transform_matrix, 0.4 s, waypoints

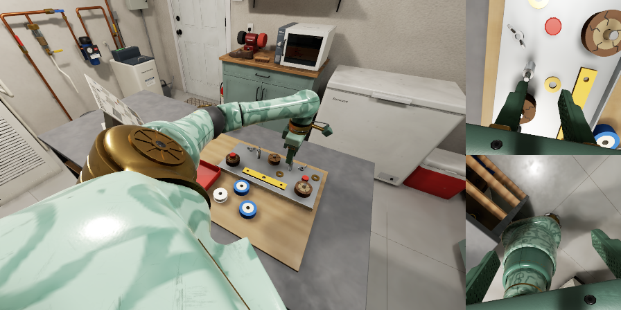R 374 -172 163, 0 0 -100, 0 -100 0, 110. L 498 431 107, 1 0 -100, -84 -54 -1, 38. Base. Head 64 42. Camera 85 75 575, 32 66 -68, 90 -44 0
right matrix: 1.000 0.000 -0.002 0.374 0.000 -1.000 0.001 -0.172 -0.002 -0.001 -1.000 0.163; gripper: 0.110
left matrix: 0.543 -0.840 0.010 0.498 -0.840 -0.543 -0.005 0.431 0.009 -0.006 -1.000 0.107; gripper: 0.038
base: 0.000 0.000 0.000
head: 1.115 0.741

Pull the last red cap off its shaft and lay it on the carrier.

right matrix: 1.000 0.000 -0.001 0.374 0.000 -1.000 0.000 -0.172 -0.001 0.000 -1.000 0.163
left matrix: 0.544 -0.839 0.002 0.374 -0.839 -0.544 -0.009 0.534 0.009 0.003 -1.000 0.112
